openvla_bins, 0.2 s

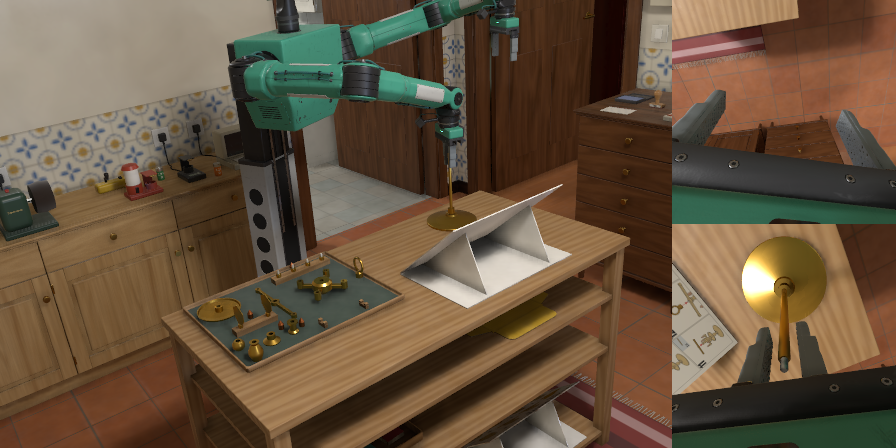R 363 -197 2105, 10 91 40, -27 -36 89, 24. L 562 -566 2206, 10 91 40, -28 -36 89, 110. Base. Camera 902, -10 -91 -40

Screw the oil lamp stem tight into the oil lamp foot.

129 128 128 128 127 128 1 128 128 128 128 128 128 255 128 128 128
